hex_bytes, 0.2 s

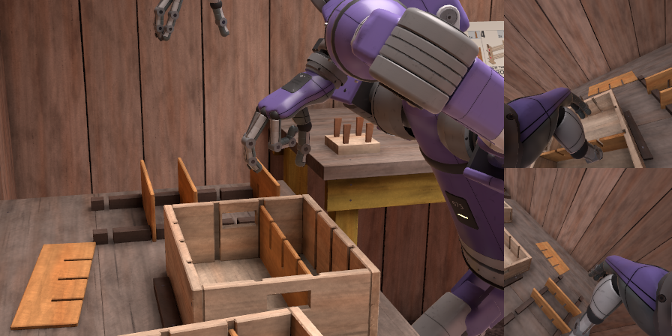R -105 157 1397, 0 100 0, -89 0 -45, 96, tips 15 -12 123, 21 106 124, 4 106 125, -13 107 122. L 38 314 1096, -8 100 2, 88 6 46, 64, tips 15 -7 125, 24 -85 126, 7 -86 125, -10 -40 66. Base. Camera 506, 0 29 96, 100 0 0

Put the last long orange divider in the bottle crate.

8008008008008008000008008008008008008008008008008008008008008008008008008005748008008008008008008008008008008008007CC696879
